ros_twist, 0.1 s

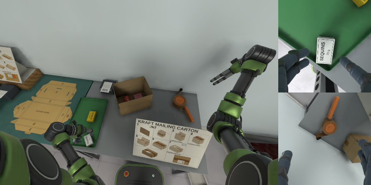R 646 -464 359, 12 36 -92, -65 73 20, 126, tips 0 -75 146, 12 74 147, -12 74 147. L 322 379 76, 0 0 -100, 55 -84 0, 60, tips 0 39 146, 12 -38 147, -12 -38 147. Base. Camera 107 3 908, 59 3 -81, 6 -100 0

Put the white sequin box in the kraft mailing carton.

right_twist: {linear: {x: 0.000, y: 0.000, z: 0.000}, angular: {x: 0.00, y: 0.00, z: 0.00}}
right_gripper: {position: 0.126}
right_thumb: {thumb_x: 0.000, thumb_y: 0.000, thumb_z: 0.000}
right_index: {index_x: 0.000, index_y: 0.000, index_z: 0.000}
right_middle: {middle_x: 0.000, middle_y: 0.000, middle_z: 0.000}
left_twist: {linear: {x: 0.000, y: -0.001, z: -0.110}, angular: {x: 0.00, y: 0.00, z: 0.00}}
left_gripper: {position: 0.060}
left_thumb: {thumb_x: 0.000, thumb_y: 0.000, thumb_z: 0.000}
left_index: {index_x: 0.000, index_y: 0.000, index_z: 0.000}
left_middle: {middle_x: 0.000, middle_y: 0.000, middle_z: 0.000}
cmd_vel: {linear: {x: 0.000, y: 0.000}, angular: {z: 0.00}}
